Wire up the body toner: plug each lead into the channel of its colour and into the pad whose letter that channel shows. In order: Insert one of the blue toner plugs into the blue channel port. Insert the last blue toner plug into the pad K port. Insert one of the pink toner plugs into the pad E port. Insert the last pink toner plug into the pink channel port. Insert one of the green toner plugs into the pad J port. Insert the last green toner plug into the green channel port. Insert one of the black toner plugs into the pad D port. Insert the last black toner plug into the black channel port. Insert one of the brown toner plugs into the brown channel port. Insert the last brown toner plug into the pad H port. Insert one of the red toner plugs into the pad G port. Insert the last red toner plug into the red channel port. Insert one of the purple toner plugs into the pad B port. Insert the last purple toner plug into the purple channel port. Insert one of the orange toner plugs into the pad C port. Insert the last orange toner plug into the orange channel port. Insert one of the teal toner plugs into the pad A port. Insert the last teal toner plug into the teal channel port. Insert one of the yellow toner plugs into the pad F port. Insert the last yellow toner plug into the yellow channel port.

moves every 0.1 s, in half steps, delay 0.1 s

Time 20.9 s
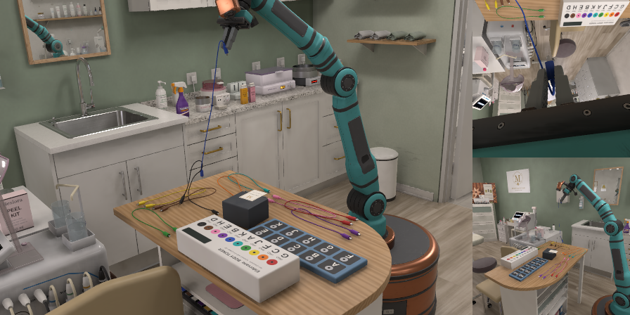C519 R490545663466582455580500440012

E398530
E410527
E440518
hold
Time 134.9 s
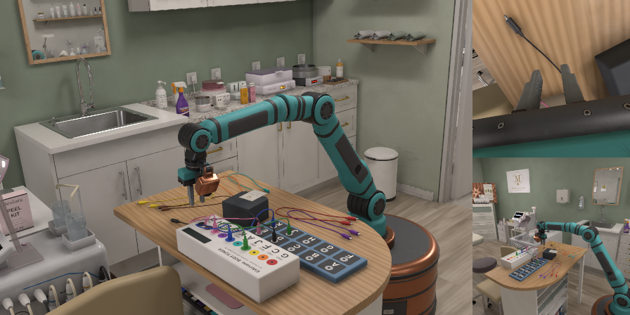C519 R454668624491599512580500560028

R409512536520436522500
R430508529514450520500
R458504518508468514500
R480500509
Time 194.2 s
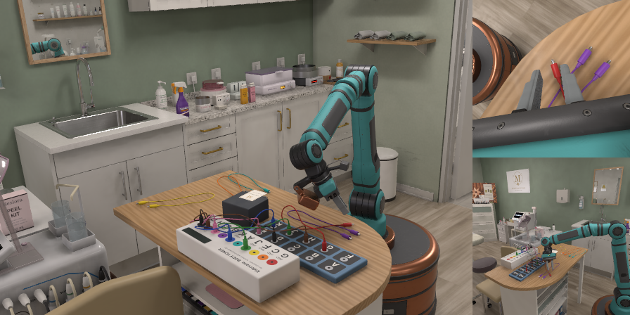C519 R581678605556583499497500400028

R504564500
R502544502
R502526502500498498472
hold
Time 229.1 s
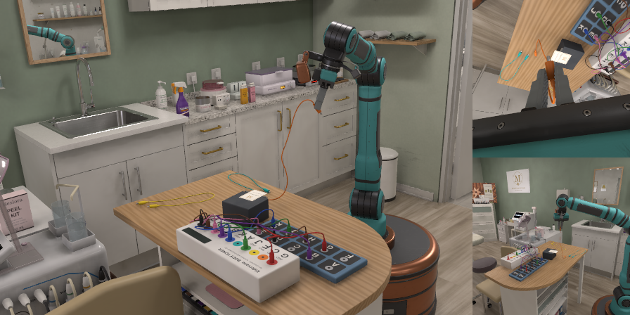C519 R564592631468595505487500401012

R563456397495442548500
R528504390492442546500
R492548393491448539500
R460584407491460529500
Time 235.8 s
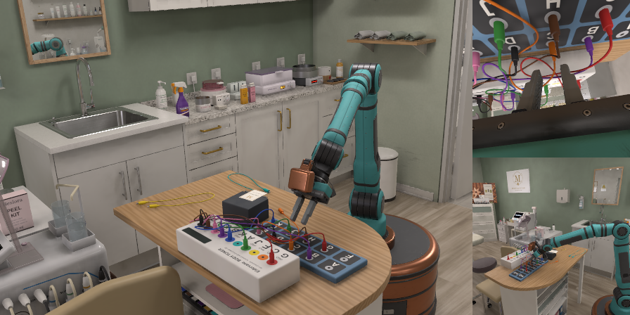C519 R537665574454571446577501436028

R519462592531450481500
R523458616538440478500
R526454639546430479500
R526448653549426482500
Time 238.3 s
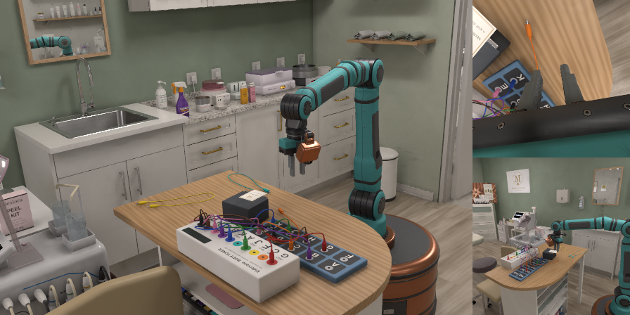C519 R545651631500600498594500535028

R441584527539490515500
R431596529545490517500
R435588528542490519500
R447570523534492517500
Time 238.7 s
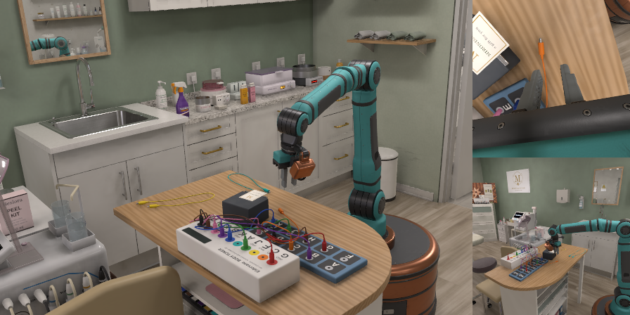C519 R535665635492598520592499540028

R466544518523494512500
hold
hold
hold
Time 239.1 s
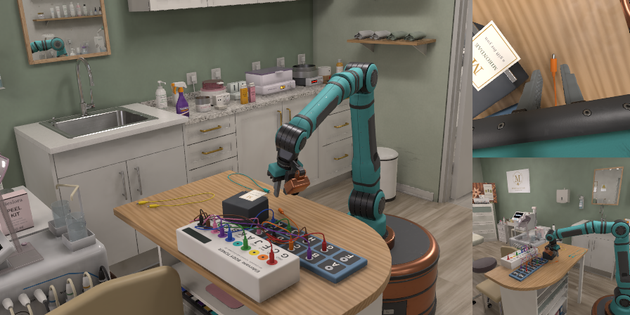C519 R531670637486595529591500542028

hold
R500514500515500507500
R500532500529500514500
R498558499542500519500
R498574499543500520500
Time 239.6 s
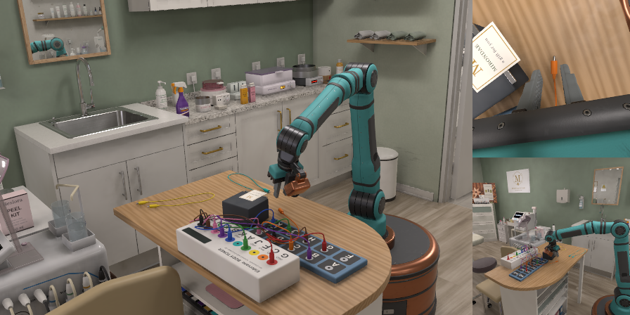C519 R531673637483591537591500542028

R499574502534500516500
R501564503522500510500
R501544503
R501526503
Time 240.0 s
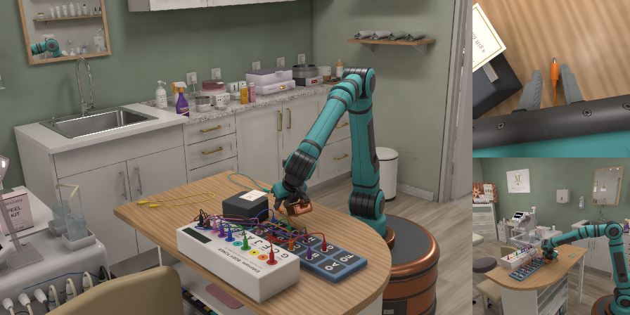C519 R531684637476582552591500542028

hold
hold
R502500501500500500472
hold
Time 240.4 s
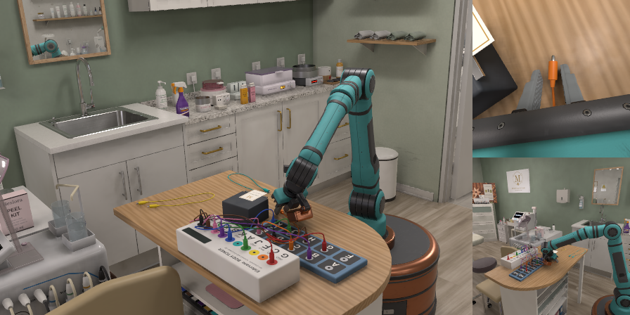C519 R531687637475581553591500542028

hold
R499500502
R499498502
R499486502
R499468502
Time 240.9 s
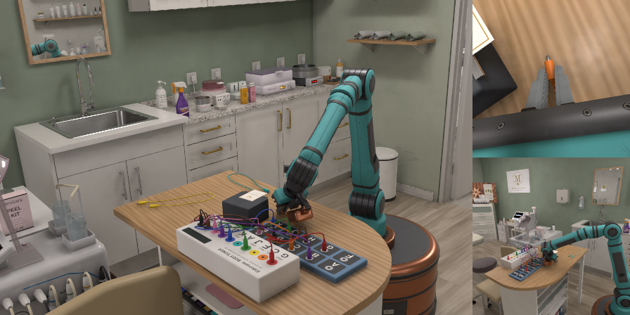C519 R531687637475581554591500542012

R501438503
R501420503
R501432503
hold
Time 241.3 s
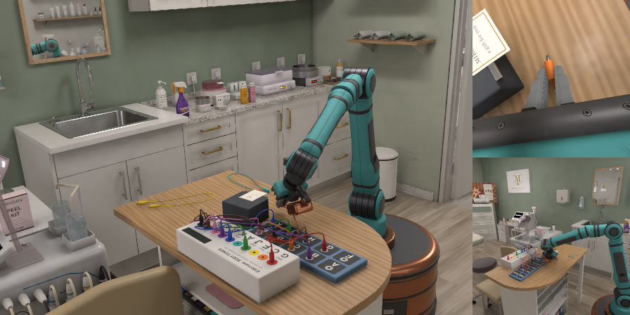C519 R531678637475581553591500542012

hold
hold
hold
R503472495493506497500
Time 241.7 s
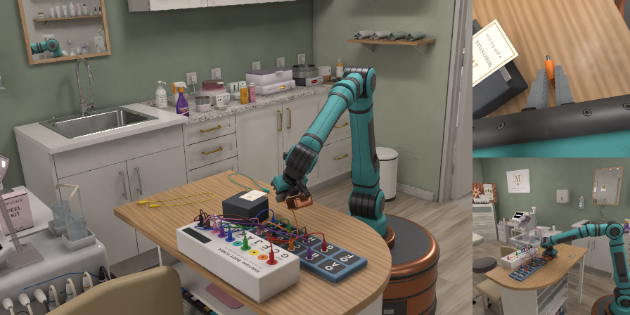C519 R531675637475581554591500542012

R502448481483514494500
R501430445467530489500
R497432407452542485500
R494442373442552484500
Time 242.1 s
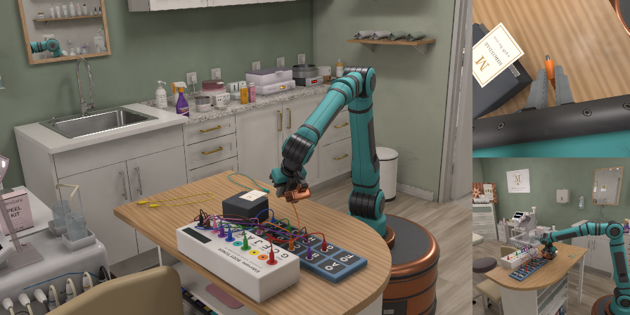C519 R531668633482586547594501534012

R490450356433556485500
R488452349430558491500
R486454345428558496500
R484452342427558504500
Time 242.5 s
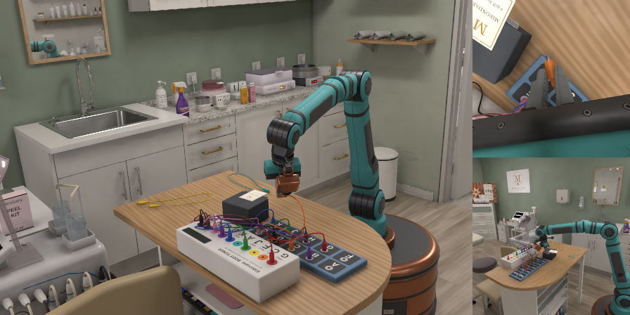C519 R529660608499599514600501501012

R479454342428558507500
R477452341429558513500
R475450344430558519500
R472448344432558526500
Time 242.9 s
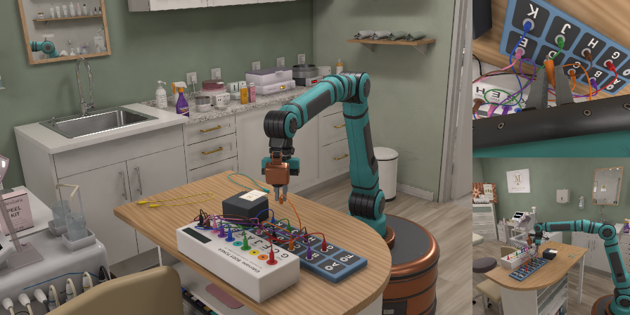C519 R526654586495598482596500474012

R471448348434558531500
R470448350437560536500
R467452355439558540500
R471464368444556543500
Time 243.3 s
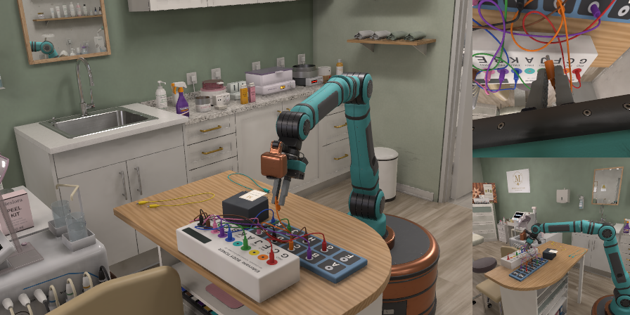C519 R520646560466582455581501441012

R474482383452550543500
R484504414462538535500
R492520446473526527500
R497522473
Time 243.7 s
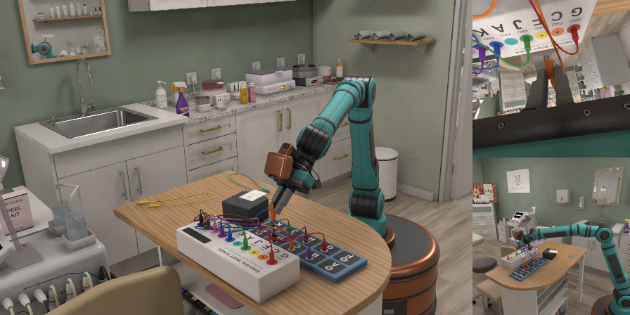C519 R517644545442564450565501424012

R502514491491506508500
R501502498
hold
hold
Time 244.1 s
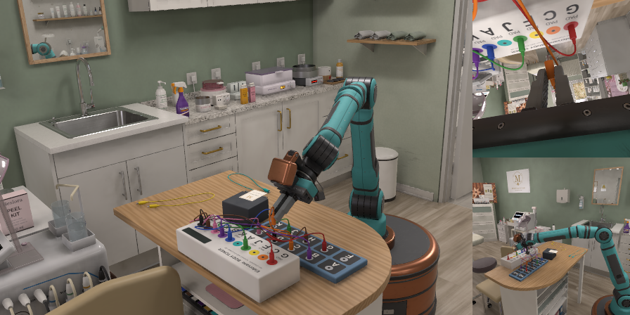C519 R517647543437558449562500422012

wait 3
R496498505
hold
hold
R499496504
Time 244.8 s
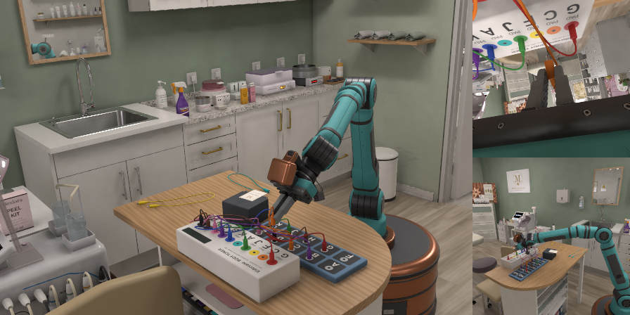C519 R516647543437558449562500422012

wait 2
R488496486
R475500467
R461510449
R455524441
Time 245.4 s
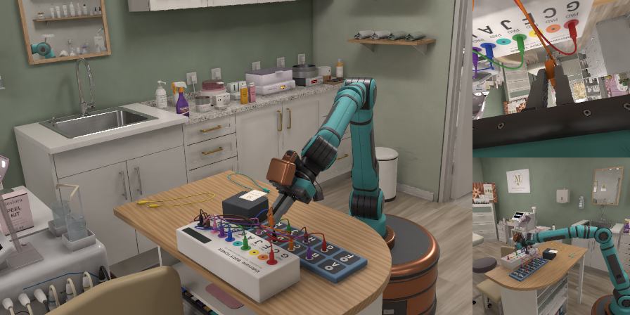C519 R515647541437558449562499422012

R461544449
R473560463
R485566480
R493558492
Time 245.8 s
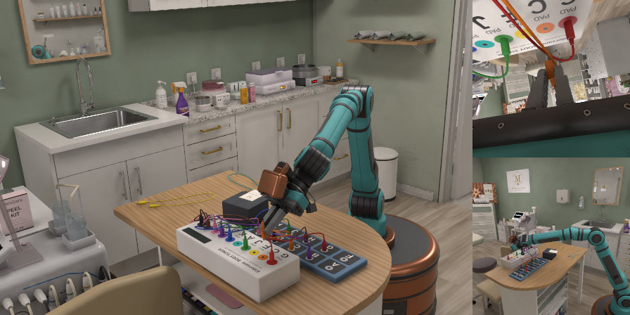C519 R509655532437559449562500422012

R498546499
R499534502
R500528503
R500524503
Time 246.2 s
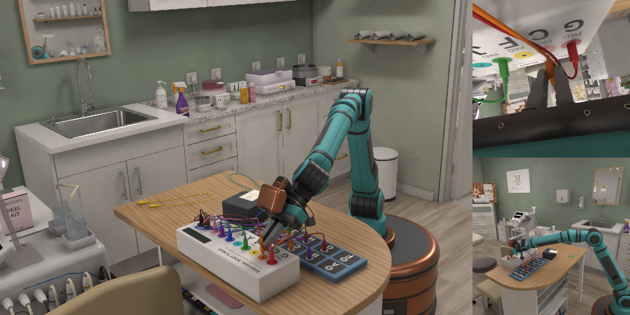C519 R508662531437558449562499422012

R499522502
R499524502
R499524502504500498500
R499518502
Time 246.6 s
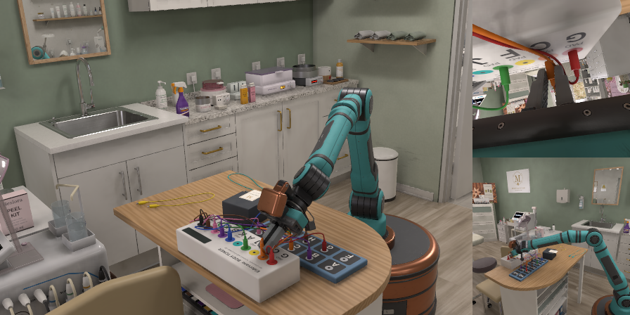C519 R508664531436557448562499422012

hold
hold
R497518500506502492500
R497520500509500489500
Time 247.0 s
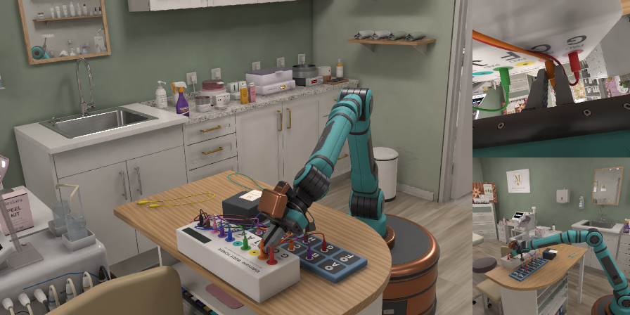C519 R508664531436557449562500422012

R497518500
R497516500506500492500
hold
hold
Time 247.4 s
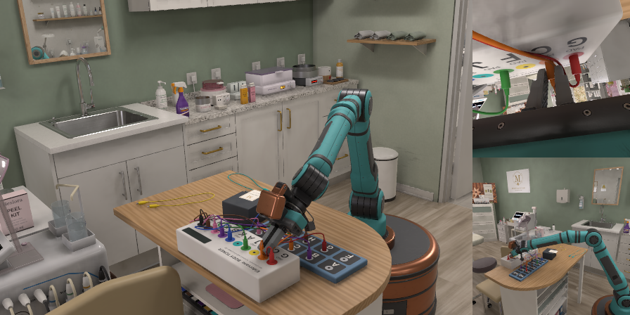C519 R508665531438560450562500422012

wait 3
R499508502
R499502502502500497510
R499500502502500497507
hold
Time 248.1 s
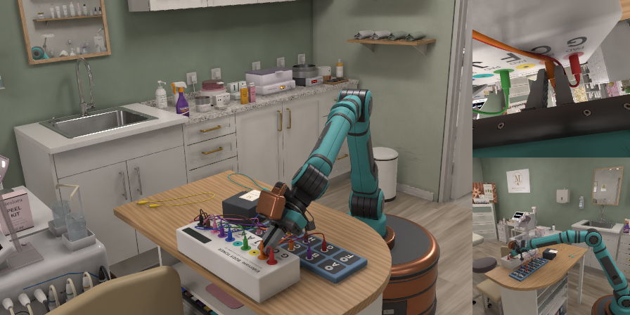C519 R508665531438561450562500422012

hold
R502490507
R515474517
R529450531502504497500
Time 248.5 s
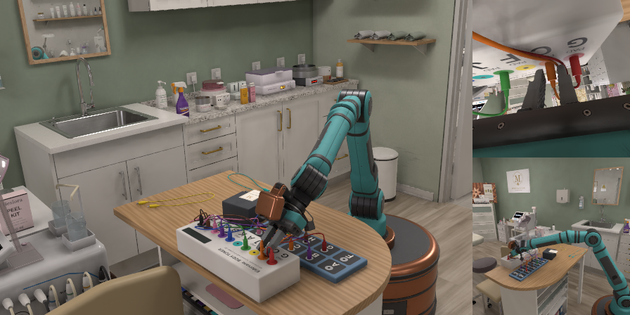C519 R508666531439562451562500422019

R535426556507516491500
R529414579512530481509
R518438612517542475500
R509466638517548468500
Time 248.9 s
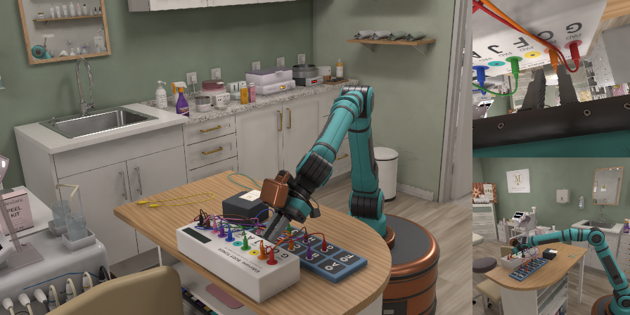C519 R512656539438567459555500417028

R506494659515550467500
R504508667513550466500
R506516669513548466500
R506518669511548466500
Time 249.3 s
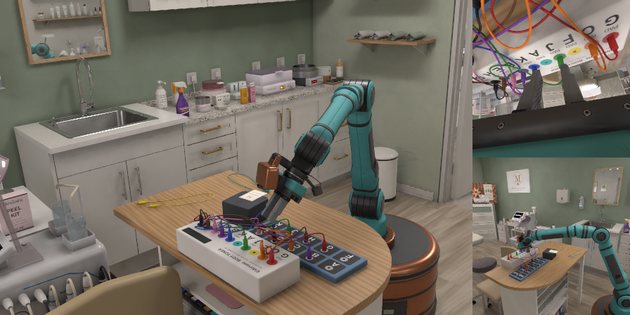C519 R514654562443579480532499405028

R506518667508548465500
R508518666506548464500
R509518666504548464500
R508518664502548464500
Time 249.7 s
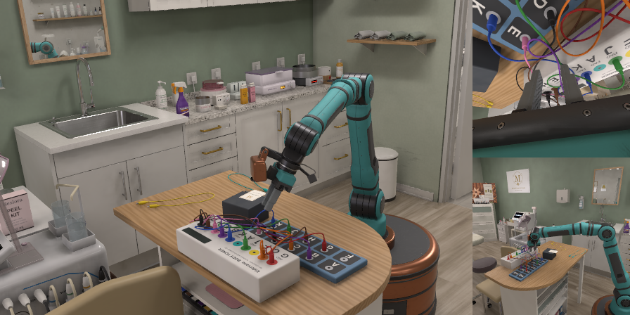C519 R514657584453588494510499401028

R508516662499548464500
R508516662497548464500
R511516662495548464500
R511516660493546465500
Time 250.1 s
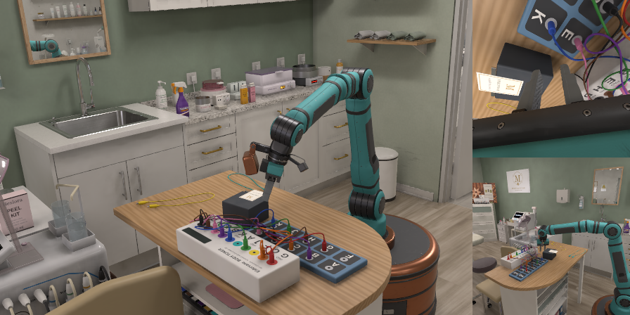C519 R516660609471596504485499401028

R511516659491546467500
R510516657489546468500
R509516656487548469500
R508514653485548469500
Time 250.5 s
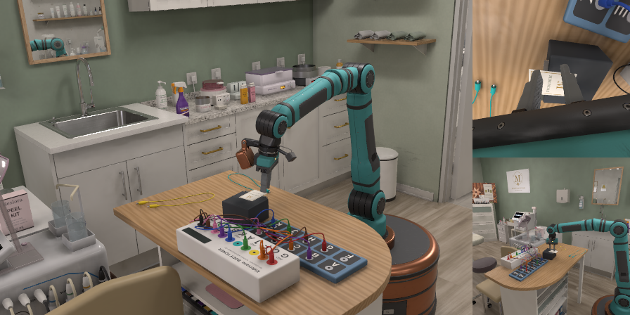C519 R517663633490599503461499408028

R509512652483548471500
R508512651481546472500
R508512650479546473500
R508512646478546474500
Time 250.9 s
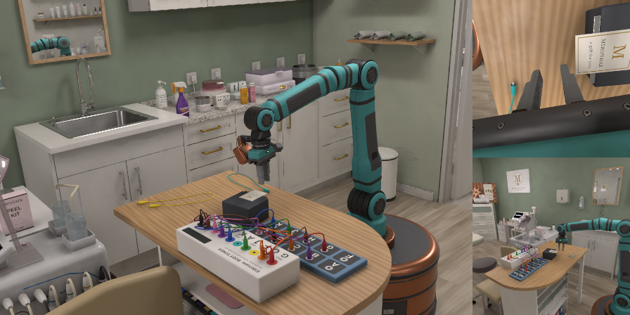C519 R518665657506600495439499421028

R507512641477544477500
R506510630477542480500
R505508609481534486500
R503506584486526489500
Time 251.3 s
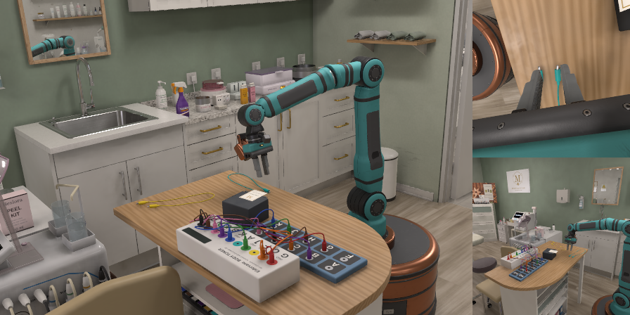C519 R519668682516596477420500440028

R504504554492516494500
hold
hold
hold
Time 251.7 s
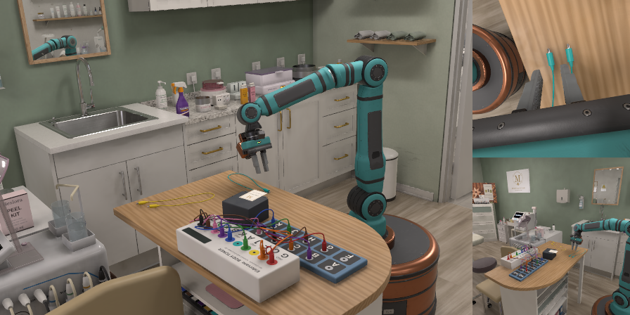C519 R519669690518594471415500448028

R502496501500500500500
hold
R505508496493500496500
R509528489479500488500
R514554485467500480500
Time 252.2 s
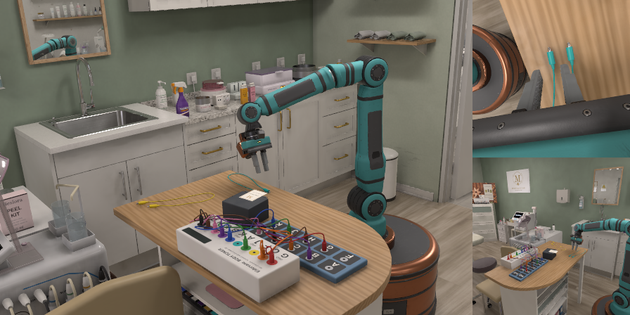C519 R520669690518593469414500448028

R516576482461500476500
R514582485466500479500
R509576489476500485500
R506556494486500492500
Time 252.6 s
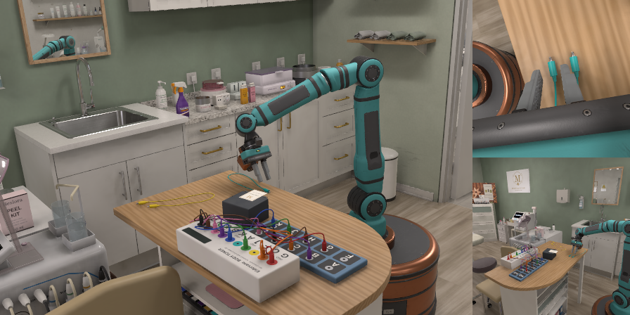C519 R521680687529583453414500448028

R505536499
R503518499
hold
hold
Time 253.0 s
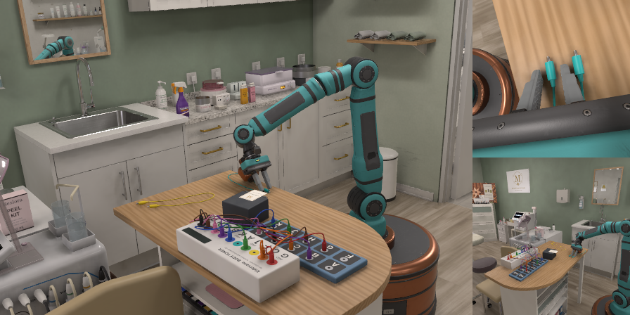C519 R522686687531580449414500448028

hold
R503498499500500500472
hold
hold
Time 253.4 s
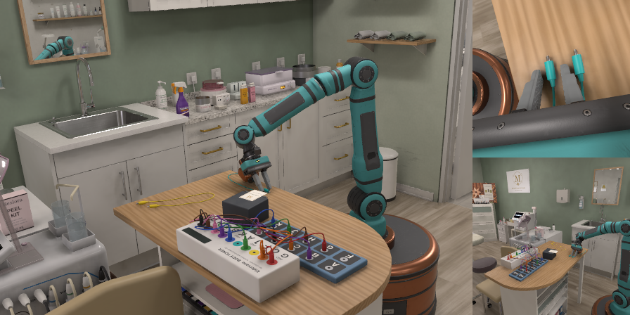C519 R522687687531581449414500448013

hold
R503490499
R502476501
R502452501
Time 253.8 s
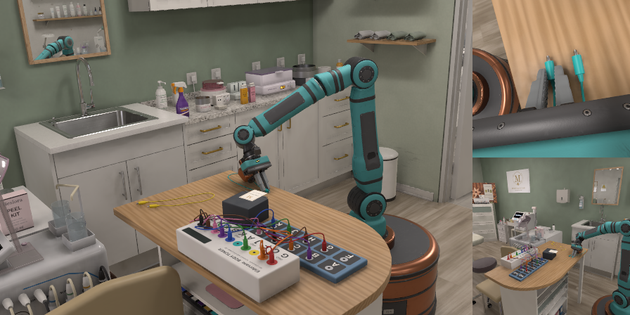C519 R522686687531580449414501448012

R503426502
R504424500
R503444499
hold
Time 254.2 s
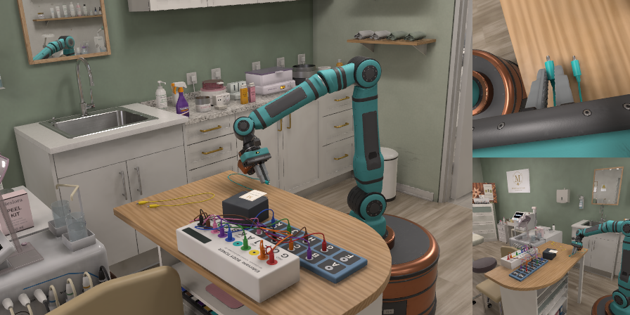C519 R522677687531581450414500448012

hold
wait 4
R505498499
R507498497
hold
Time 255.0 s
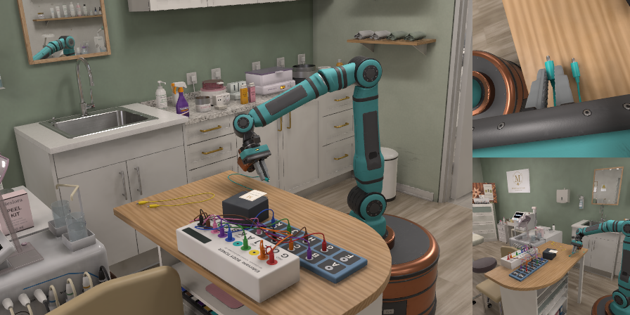C519 R522675687531580449414501448012

hold
hold
R504468498502498501500
R509436494503496502500
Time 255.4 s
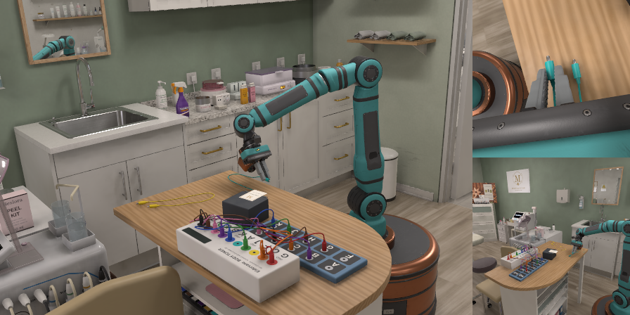C519 R522675687531580449414501448012

R524406472509490508500
R542394451514482511500
R560400427521474516500
R570410412526468519500
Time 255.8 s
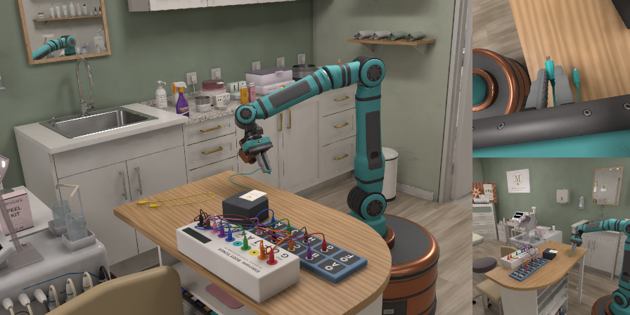C519 R525664684531583454417500445012

R577424403527464524500
R580432398527462527500
R582436394526462528500
R582438393525460529500
